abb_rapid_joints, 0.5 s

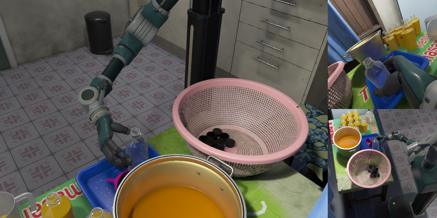R joints -31 27 54 59 128 -59 -34, 225 -586 77, 75 52 -40, 58 -81 3, 78, tips 14 3 125, 20 99 126, 5 94 125, -12 94 122, -28 95 107. Torso joints 677. Camera 744 -883 670, -63 49 -60, 61 79 0
MoveAbsJ [-31.5,26.8,53.7,58.9,127.8,-59.1,-33.5], vmax, fine, tool0;
g_MoveTo 78.1;
Set_thumb [14.5,3.3,124.5];
Set_index [20.4,98.8,125.9];
Set_middle [4.7,94.0,125.4];
Set_ring [-12.3,94.1,121.8];
Set_little [-27.9,94.7,107.2];
Set_torso [677.4];

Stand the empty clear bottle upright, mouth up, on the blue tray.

MoveAbsJ [-36.6,30.3,59.5,55.5,130.0,-65.5,-32.0], vmax, fine, tool0;
g_MoveTo 85.3;
Set_thumb [14.8,-2.3,124.3];
Set_index [21.0,99.3,125.0];
Set_middle [3.7,96.2,125.1];
Set_ring [-12.3,97.1,121.7];
Set_little [-28.0,97.7,105.8];
